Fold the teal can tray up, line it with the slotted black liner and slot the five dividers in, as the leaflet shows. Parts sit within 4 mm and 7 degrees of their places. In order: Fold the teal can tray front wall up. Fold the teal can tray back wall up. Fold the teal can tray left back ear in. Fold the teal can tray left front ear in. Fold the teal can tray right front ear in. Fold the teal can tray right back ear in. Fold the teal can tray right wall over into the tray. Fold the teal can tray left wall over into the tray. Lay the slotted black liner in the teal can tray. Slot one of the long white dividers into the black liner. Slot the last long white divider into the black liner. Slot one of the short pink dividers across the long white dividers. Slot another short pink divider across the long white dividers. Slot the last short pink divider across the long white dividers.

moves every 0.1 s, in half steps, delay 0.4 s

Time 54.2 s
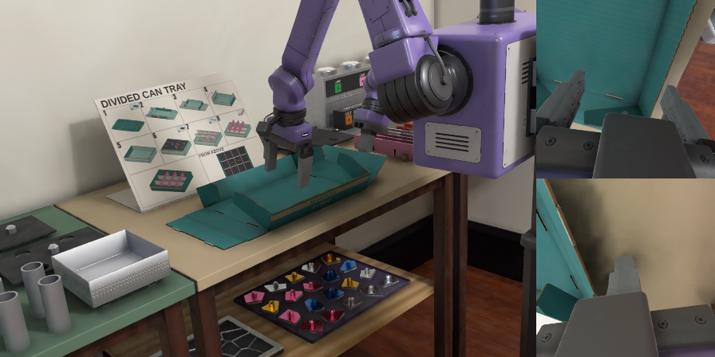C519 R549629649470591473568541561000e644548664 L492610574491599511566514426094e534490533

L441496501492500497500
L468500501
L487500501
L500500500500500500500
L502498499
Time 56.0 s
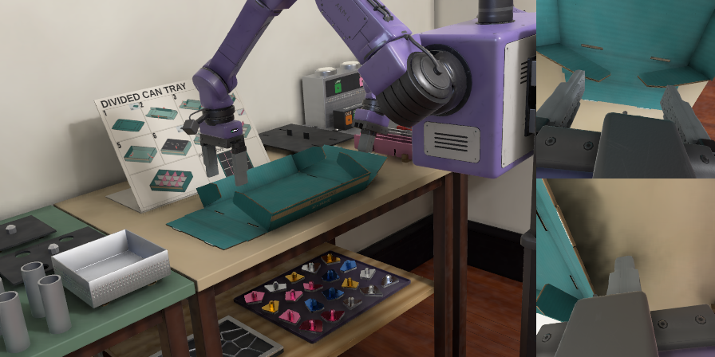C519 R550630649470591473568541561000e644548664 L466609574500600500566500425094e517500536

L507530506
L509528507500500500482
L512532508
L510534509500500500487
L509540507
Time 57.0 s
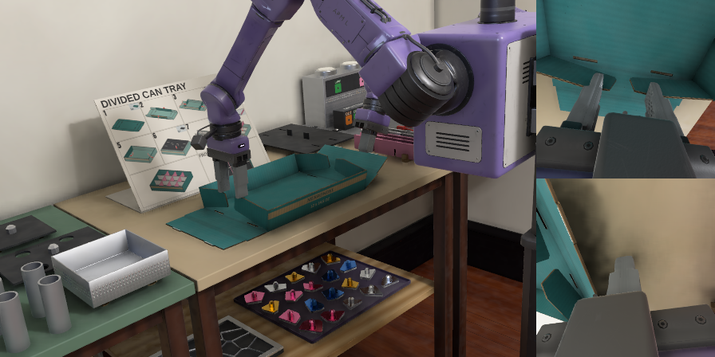C519 R550629648470591473568541561000e644548664 L469620576499600500566501425044e515504541

hold
hold
R481486490
R467472476e478490500
R461464472498500501500e478490500
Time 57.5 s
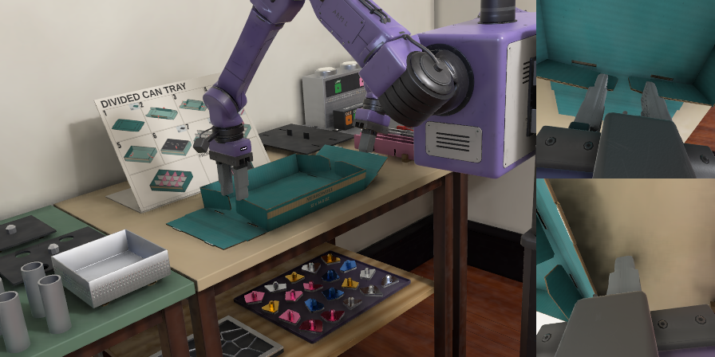C519 R550629648470591473568540561000e644548664 L469620576499600500567501426043e515505541

R465464475497500503500
R471462479
R468460478497500503500 L496522501
R467462476495500504500 L497528499
R465466475 L497534499501500497494e492516512
R464476473498500501500 L497538499e490520512
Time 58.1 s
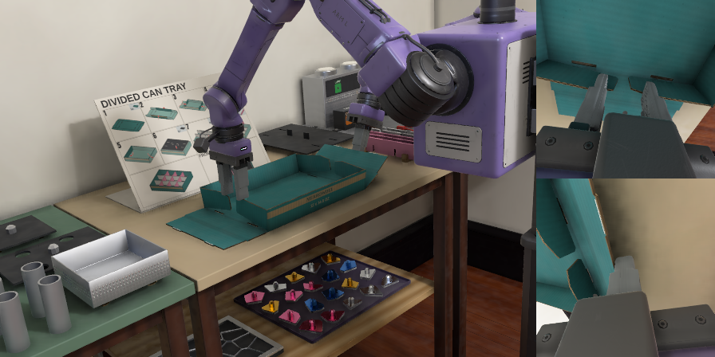C519 R545623644469591472568542560000e640545664 L469620576499600500567501426043e515505541

R464484473501500497524 L497536499499500498492
R461490470503500497500 L497530499
R457494467503500497532 L497528499
R455502466503500497500e450494491 L497528499
R456508468502500495508e449498489 L497530499
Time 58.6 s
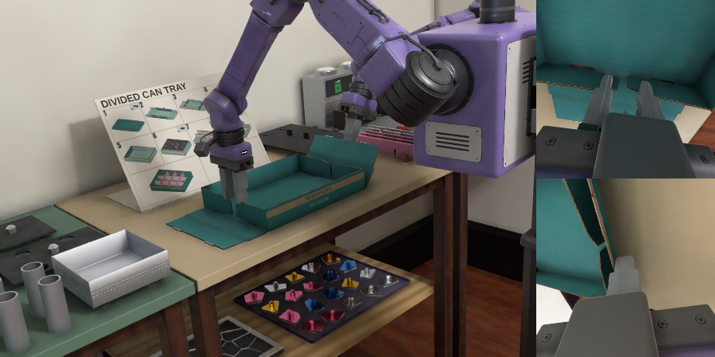C519 R538615638467590470567544560000e635541664 L469623576499600500567501426027e514506543

R461520472502500495500e453502490
R467528476503500497503e458506490
R474532482
R478532487498500501500
hold
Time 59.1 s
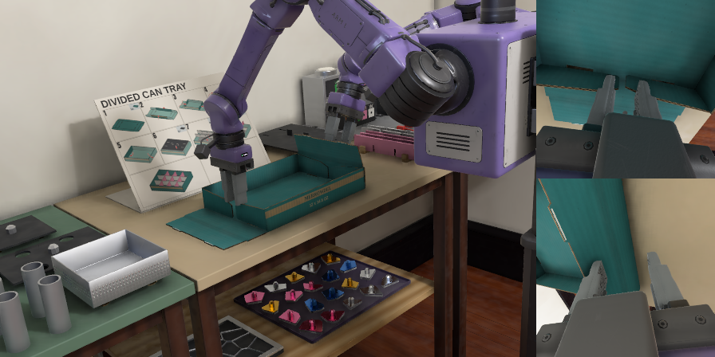C519 R530614631470591473568541561051e623539661 L469624576500600499567500425027e514507543

R490514495
hold
hold
hold
R487510494505498492500
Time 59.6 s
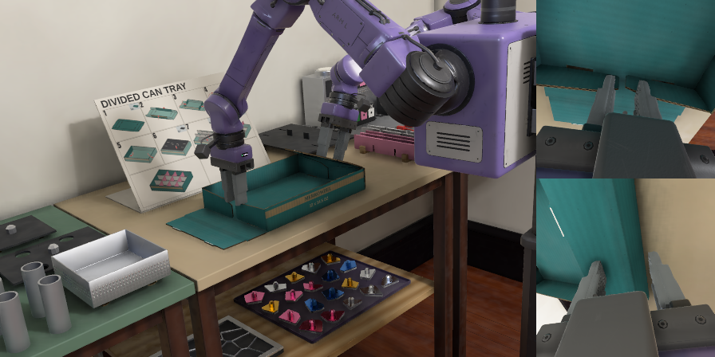C519 R527619628470592473569540560054e619541660 L469624576499600499567500426027e514507543

R481516490513498484491
R481522490522500474500
R488528496528500468493
R491528499531500465500e419478451
R497528503531500463500
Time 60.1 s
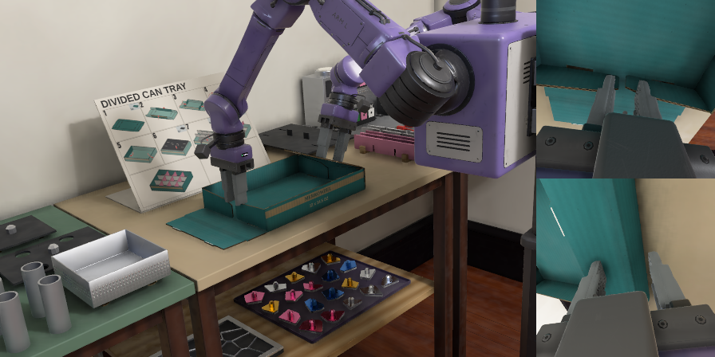C519 R526619627472593475569538561054e616540659 L469624576499600499567500425027e514507543

R498524505531500463500
R498522507531500463500
R500520506533500462500
R501520508533500462500
R504518509533500462500e438514432
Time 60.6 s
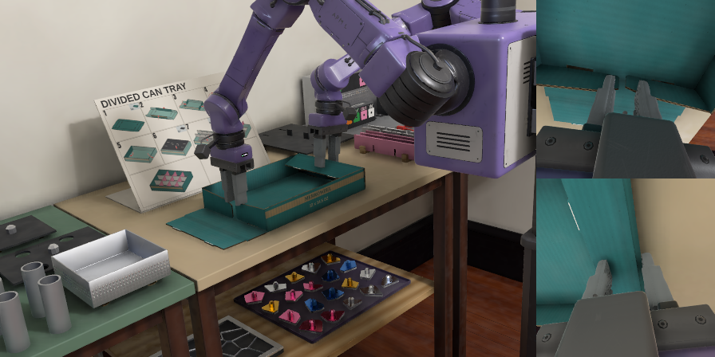C519 R524623626495600495575507566038e598534648 L469624576499600499567500426027e514507543

R507518512531500465500e444524438
R507510512520498475500
R507502512
R504498511
R504500509502500495500
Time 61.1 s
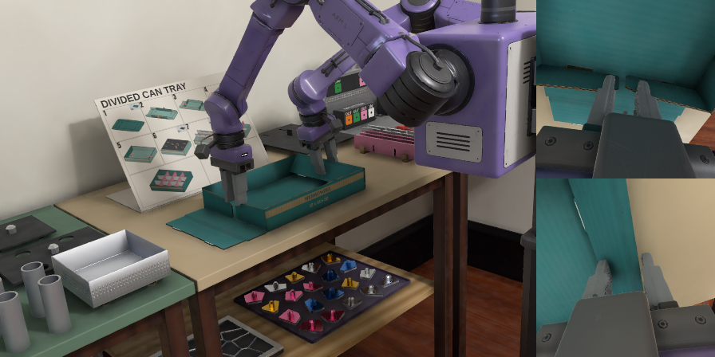C519 R525626626522595520572470563039e583535633 L469624576500600499567500426027e514507543

hold
R501504508501500497460
R501504508501500497500
hold
hold
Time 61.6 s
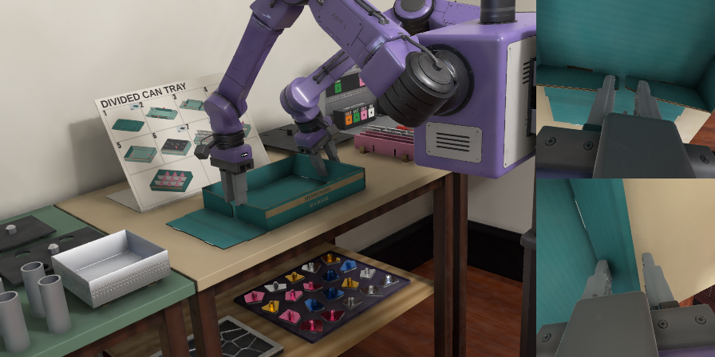C519 R526625627529592526569461561039e581536631 L469624576500600499567500426027e514507543

R500504511501500497500
R500504511493500505500
R500504511485500516500
R498504507477500524500
R495506504474500527500e558500563
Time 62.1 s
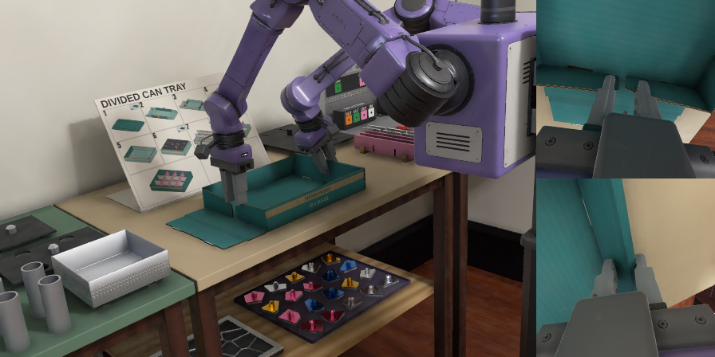C519 R526625627528593525569463562024e582535632 L469624576500600499567500426027e514507543

R494506502472500528500
R494506502474500527500
R495506504483500517500
hold
hold
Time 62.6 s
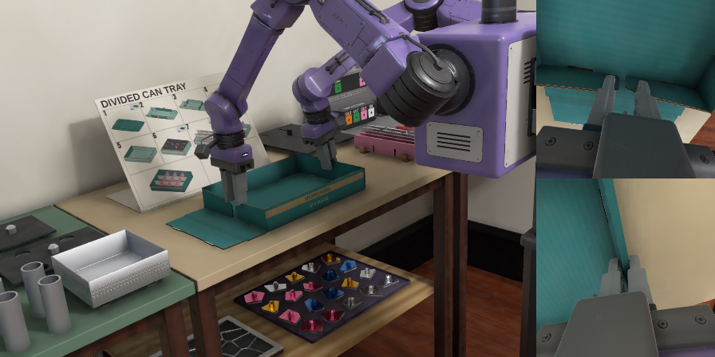C519 R527624627511599510574485566010e594533644 L469624576499600499567500426027e514507543

hold
R495514504499500498507
R495522504
R495528504
R495534504499500498507
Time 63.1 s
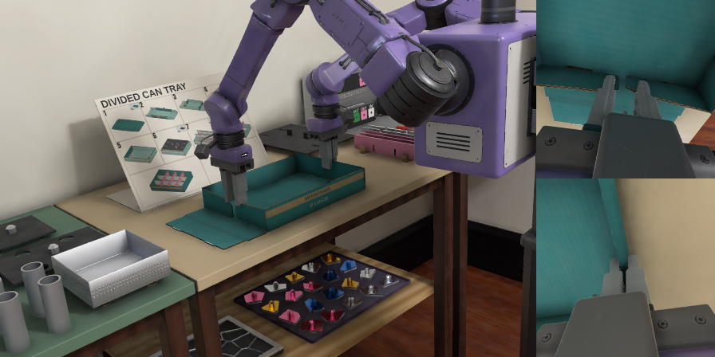C519 R526624627500600501575500567008e599534648 L469624576500600499567500426027e514507543

R495538504
R497538503
R497536503
R497532503
R497518503
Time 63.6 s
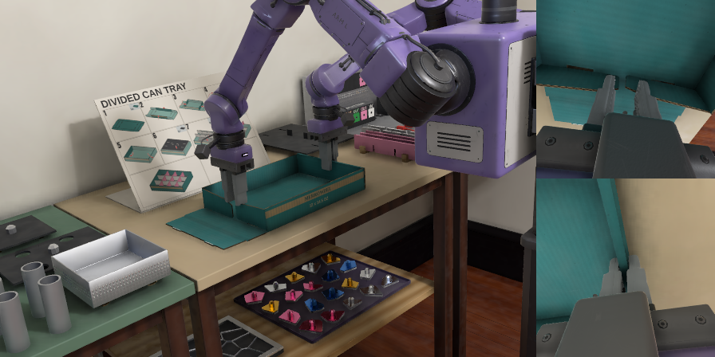C519 R526626627500600501575500567010e598535648 L469624576499600499567500426026e514507543

R497506503e504506505
R497502503e504504505
hold
hold
R496502501499500498500
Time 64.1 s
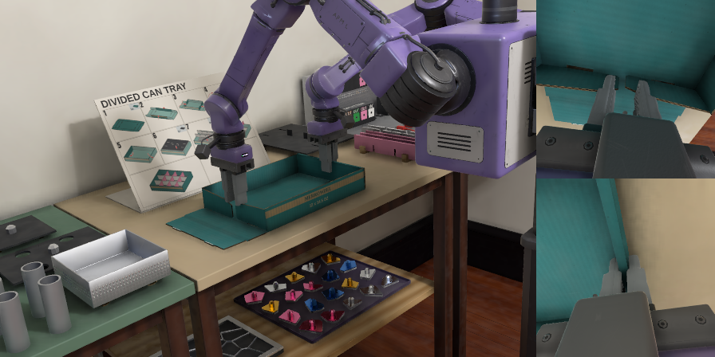C519 R526627627499600501575500567010e598535648 L470624576499600499567500425026e514507543

hold
L497526499
L497506499
L495482498502498499500
L490456491503486497500
R498502501 L481438484502472495500
L473454474501454491500
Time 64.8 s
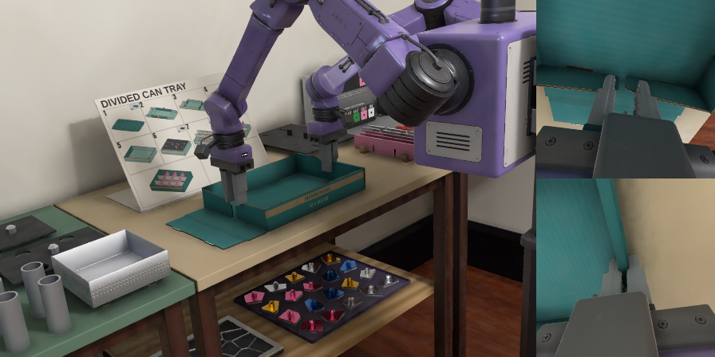C519 R526627627500600500575500567010e598535649 L469624576500600499567499426026e514507543

L465482469499440487500
L459504464499432485500
L459508464498428484473
L459508464499428485500
L459506464499428485500e468524489
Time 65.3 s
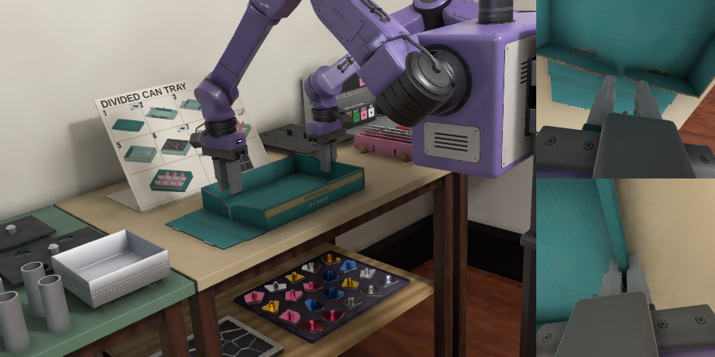C519 R526627628500600500575500567009e598535648 L466615573504600500580497441027e514503538

L459508464499430485500e468526489
L459508464501430485500e466526485
L457508465501430485500
L457508465499430485500
L457512465499430485500
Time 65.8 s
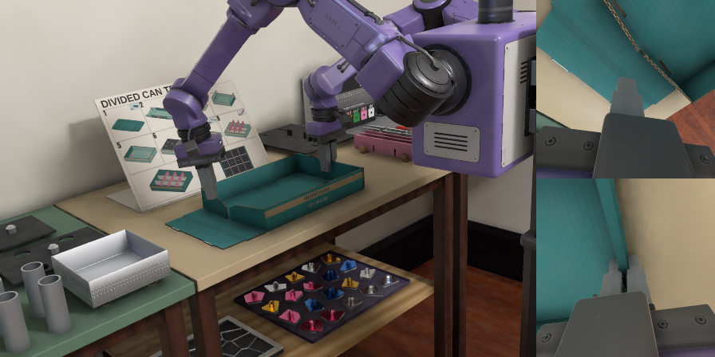C519 R526627628500600500575500567009e598535648 L456616565515599505599485493000e506508535

L459522466500432483500
L466550472506446481500
L475574480511466479500
L485576489513484482500
L492558495508494488500
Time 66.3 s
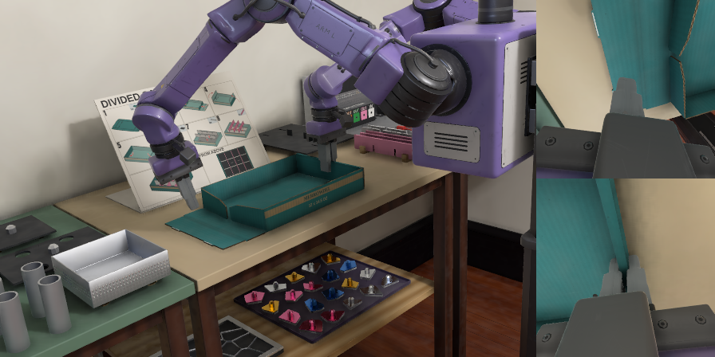C519 R526627628500600500575500567009e598535648 L446618556522596515585474547000e498515530

L498532501505498496500
hold
hold
hold
hold
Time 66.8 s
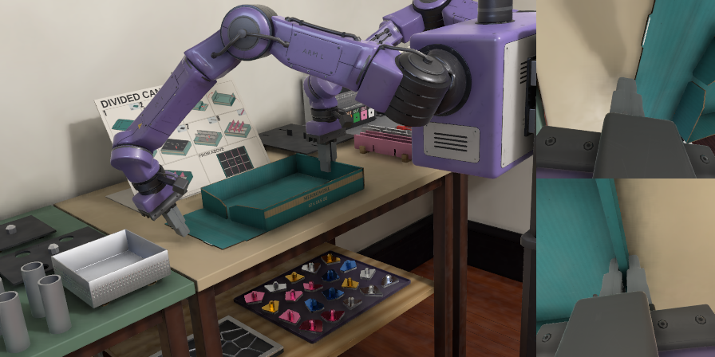C519 R526627628500600500575500567009e598535649 L442632553530592526568460561000e489529525

R503502501497500503490 L498500501
R503502501494500507500 L496500501499500498500
R503502503493500509500
R503502503492500507500
R503502501494500507500 L507500506
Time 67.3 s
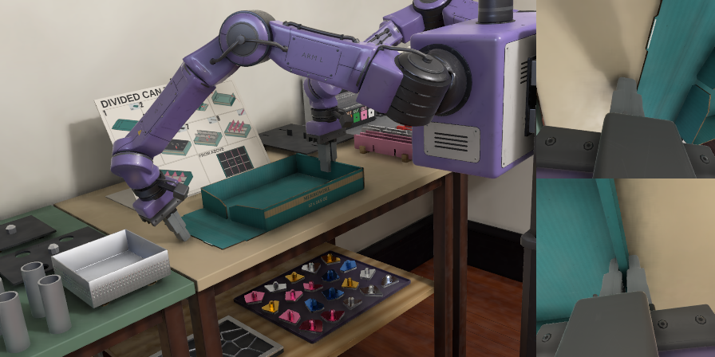C519 R526627628500600500575500567009e599535649 L442632553530591527568460561000e489529525

L515500511
L518498514e509488514
L516496515e509488514
R500502500500500500500 L513494512502500499500e507490508
R500502500501500497500 L511490511503500497500
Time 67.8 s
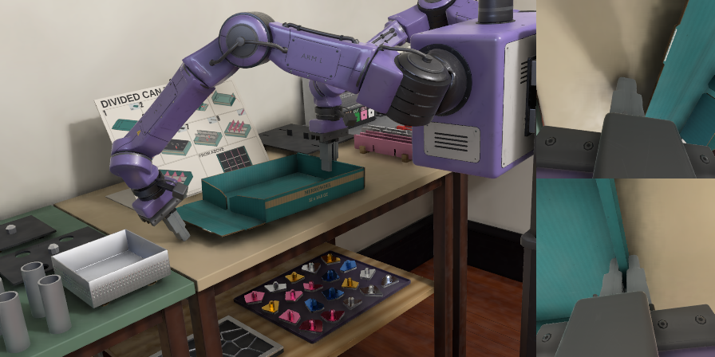C519 R526626628495600495574507566009e602536651 L443632554531591527568459561000e489529525

R499504498503500497500 L509486507505500496500
R499504498504500494500 L507480508505500496500
R497504497506500493500 L511470511
R497504497505500492500 L516458515
R497504497506500493500 L526450522501502497500
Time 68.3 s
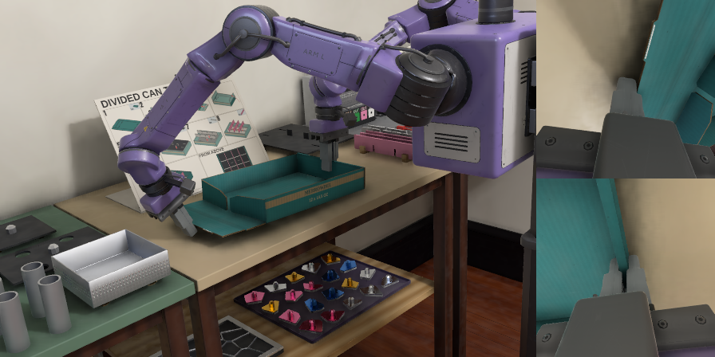C519 R526626628496600496574506567009e602536651 L446631557532591528567458560000e490527526

R497504497504500494500 L530448529
L535450531503500497500
L538454533501500497500
L535464531500500500500
R499502498498502501500 L533476530496500501524
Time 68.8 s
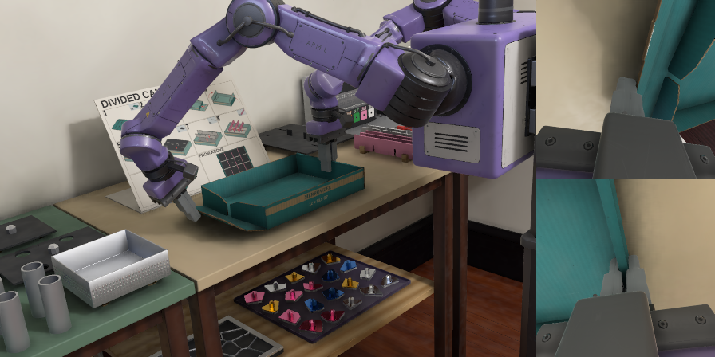C519 R526627628501600501575498567009e598535648 L449621560533590530567455559000e494519526

L534488532497500503500e529476525
L539494534497502503538
L540502536497502503500
L539506534497500503508
L532518528497500503500
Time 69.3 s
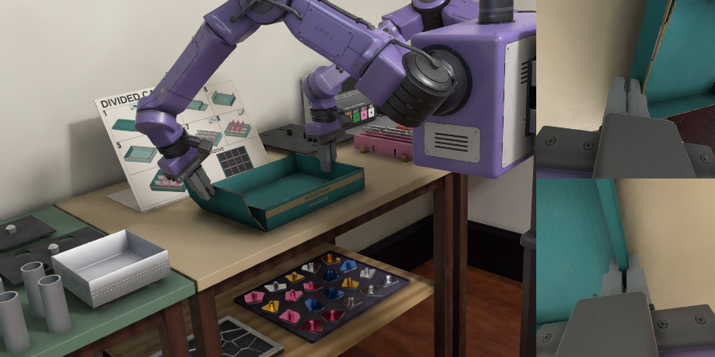C519 R526627628502600501574498567009e597535648 L457614567532590529567456560024e500511528

L528526524497500503504
L522530519
R499502498 L517530517499500498500
L516526513495500504500
L514522514488500513491
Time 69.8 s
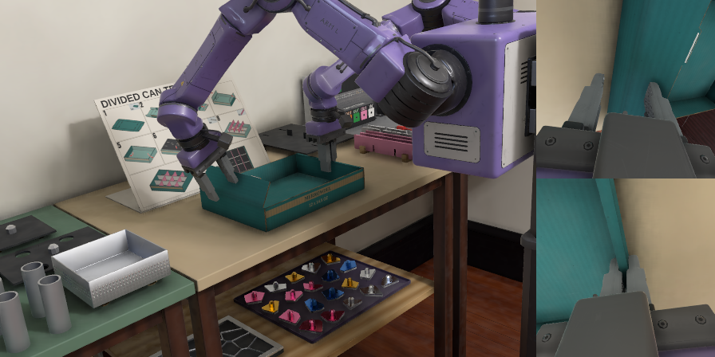C519 R526627628502600501574498567009e598535648 L465616574529592527568460561054e505509534

L512520510479502523500
L506522504475500529500
L503518501480500520500e530496529
R498504501500500500500 Le492494484
Le461494448
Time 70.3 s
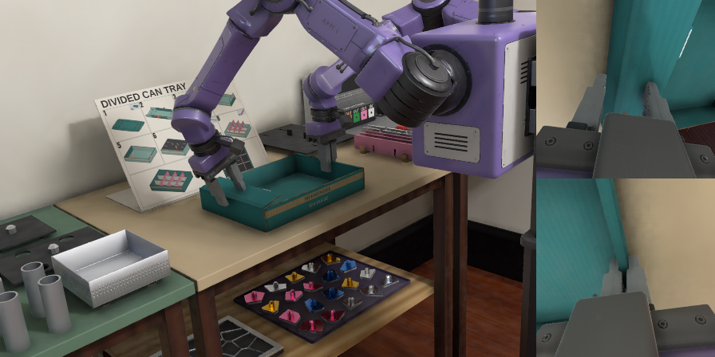C519 R526627628501600501575498566009e598535648 L468621577523595521571469563045e509509540

Le452498437
Le454504434
L498504501e454508434
Le454514434
Le455518434
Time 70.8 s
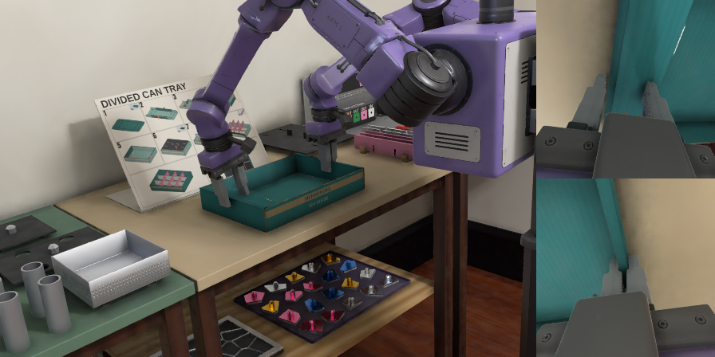C519 R526626628501600501575499567009e598535648 L469623577514598512573481565046e508508537

Le456526435
L497506499499500503493e463526443
L497510499490500512500e490508491
L495518498478500526500e524490546
L495520498470500533500e551478588
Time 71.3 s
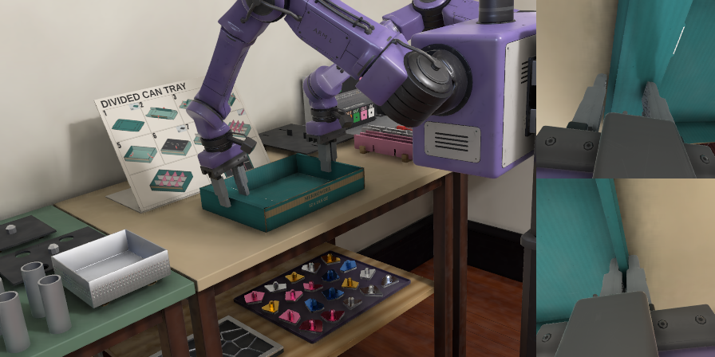C519 R526626628501600501575499567009e598535648 L469622577514598512573481565046e498511523

L495520498469500535500
L494518496469500535500
L491516493467500536500
L490516491467500536500
L488514492470500535500e566520584
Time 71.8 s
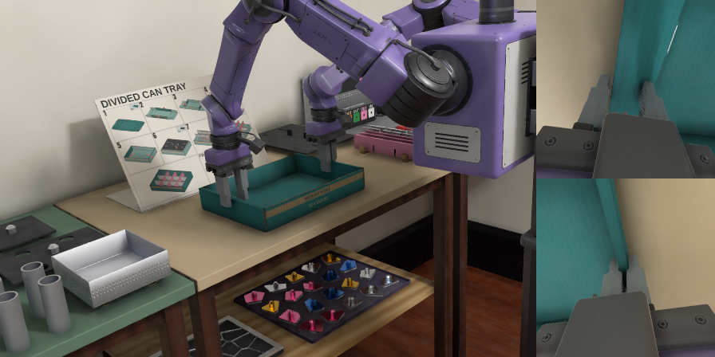C519 R526626628501600501575499567009e598535648 L469624577497600497575504566039e503509531

L488506492480500525500
L488498492
L488496492
hold
hold
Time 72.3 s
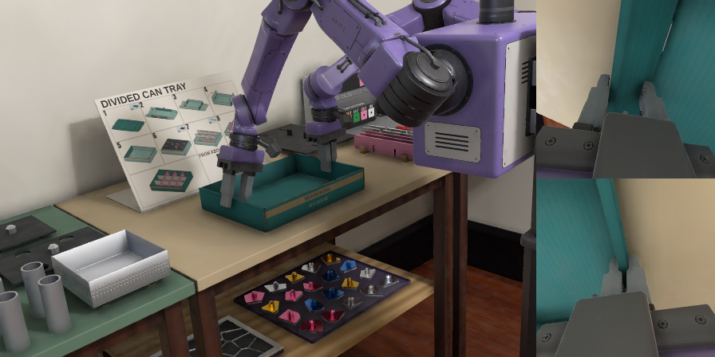C519 R526626628501600500575499567009e598535648 L468626576472593476570537561039e518510550

L494498496498500501460
hold
R503504503
hold
hold
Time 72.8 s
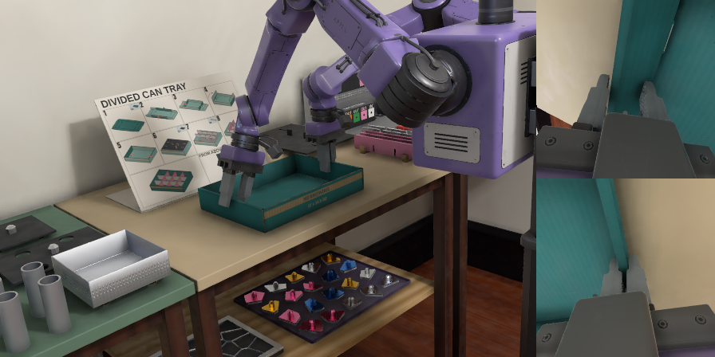C519 R525626627501600500575499567009e598535648 L467626575471592475569539561030e519510551

L497502499506500493500
L498502501516500481500
L499502503524500472500
L498502501527500470500
L498502501527500470500
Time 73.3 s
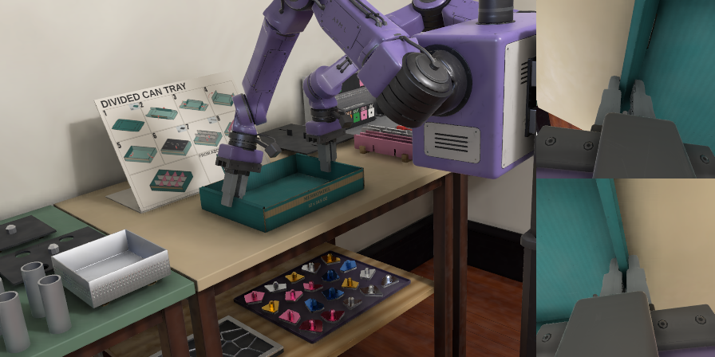C519 R526626628501600501575499567009e598535648 L466625575473593476570536562015e517509548

L498500501525500471500
L498500501516500481500
hold
hold
hold
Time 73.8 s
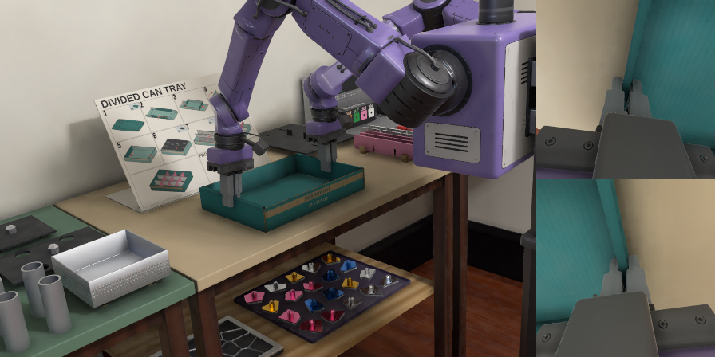C519 R526626628501600501575499567009e598535648 L467625575497600497575504566008e502510529

L500510500500500500507
L500518500
L500524500
L500530500500500500507
L500536500499500498500
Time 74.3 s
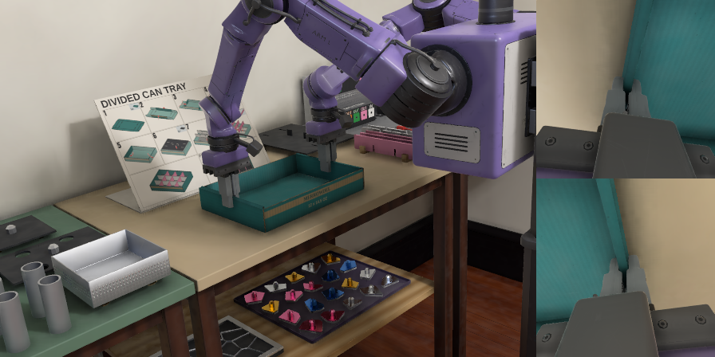C519 R526626628501600501575499566009e598535648 L467625575500600500575500566008e500510527

L500536500
L499534498
L499530498499500498507
L499518498
L499504498
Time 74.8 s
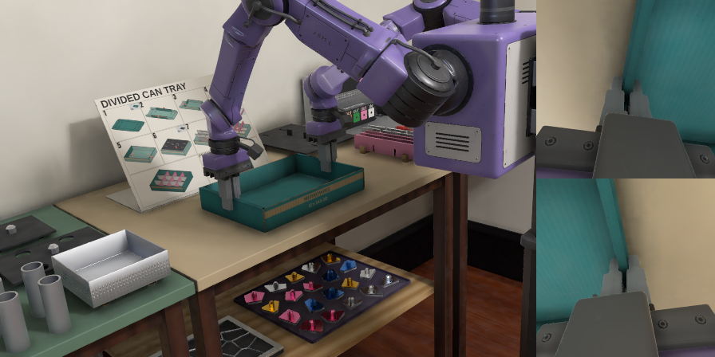C519 R526626627501600501575499566009e597535648 L467627576499600500575500566010e499512528

L499502498
hold
hold
R500500500500500500500
hold
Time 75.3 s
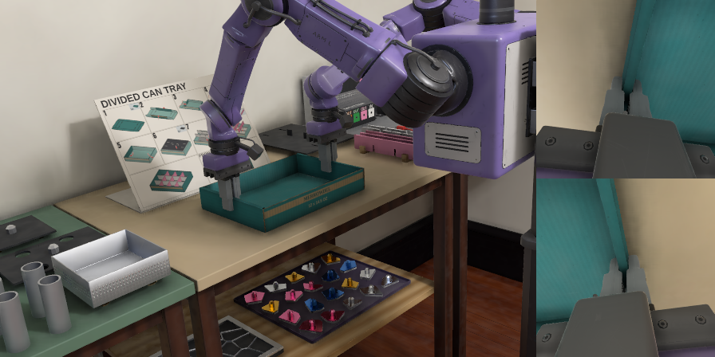C519 R526626627501600501575499566009e598535648 L467627576500600501575500566010e500511527

hold
hold
R498500501500500500523 L500502500500500500522
hold
hold
hold
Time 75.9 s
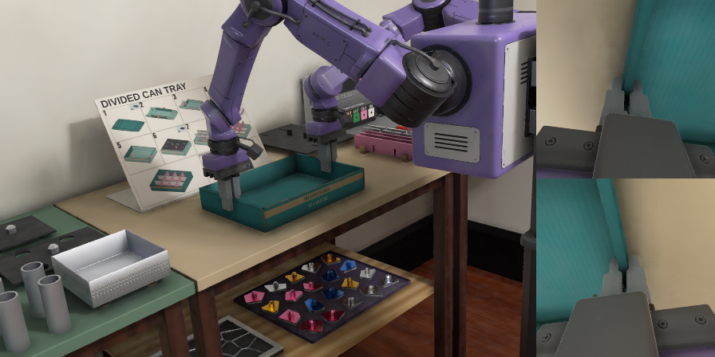C519 R526626627501600501575499566009e598534648 L467627576500600500575500566010e500511527

L500498500
R503488501 L499486498
R503472503 L499468498
R504456505501500497500 L496454495499500503500
R507448506502500495500 L493446494496500506500
R512460510505500492500e504478494 L489460489492500507500
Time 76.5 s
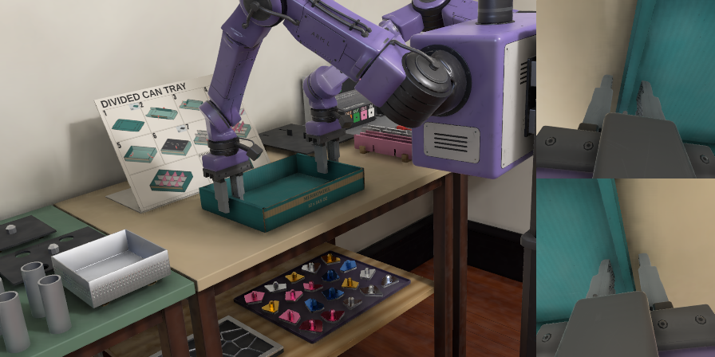C519 R526626628501600501575499566032e598534648 L467627575500600500575500566032e500511527

R516478513509500490500e500488494 L487478488489500511500
R513502512 L488504490
R507518506505500496500 L492518495
R503528501 L497526497
R500530500 L499528498
